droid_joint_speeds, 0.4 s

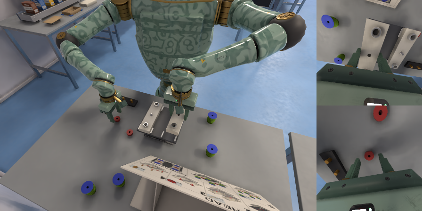R joints 75 44 -89 105 100 -97 9, 448 -200 40, 1 0 -100, 99 -13 1, 53. L joints 109 26 -114 102 122 -84 88, 458 102 142, 0 0 -100, -15 -99 0, 47. Torso joints 351. Base. Camera 855 129 655, -63 -17 -76, -24 97 -3

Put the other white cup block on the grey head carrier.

[-0.01, -0.01, 0.00, -0.02, -0.01, 0.01, -0.02, 0.51, -0.03, -0.08, -0.04, -0.05, -0.05, 0.08, 0.00, 0.71, 0.003, 0.000, 0.000, 0.000]
